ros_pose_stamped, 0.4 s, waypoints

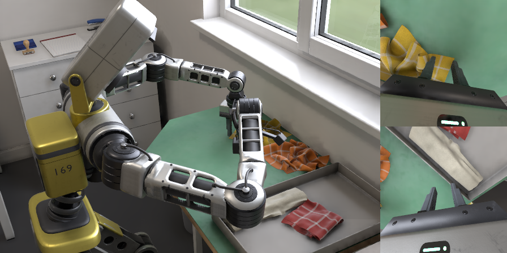R 413 -208 112, 4 2 -100, -57 -82 -4, 35. L 571 128 18, 0 0 -100, -61 79 0, 39. Base. Camera -156 -1078 875, 36 79 -50, 90 -44 -5
right_pose: {position: {x: 0.4133, y: -0.2083, z: 0.1117}, orientation: {x: -0.953, y: 0.302, z: -0.018, w: 0.016}}
right_gripper: {position: 0.0347}
left_pose: {position: {x: 0.5708, y: 0.1279, z: 0.0183}, orientation: {x: 0.325, y: -0.946, z: 0.001, w: 0.001}}
left_gripper: {position: 0.0393}
base: {forward: 0.0000, left: 0.0000, turn_left: 0.000}

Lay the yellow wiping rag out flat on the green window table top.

right_pose: {position: {x: 0.4055, y: -0.1991, z: 0.1121}, orientation: {x: -0.968, y: 0.252, z: -0.016, w: 0.009}}
right_gripper: {position: 0.0377}
left_pose: {position: {x: 0.5704, y: 0.1281, z: 0.0126}, orientation: {x: 0.320, y: -0.947, z: 0.001, w: 0.000}}
left_gripper: {position: 0.0333}
base: {forward: -0.0001, left: 0.0000, turn_left: 0.000}
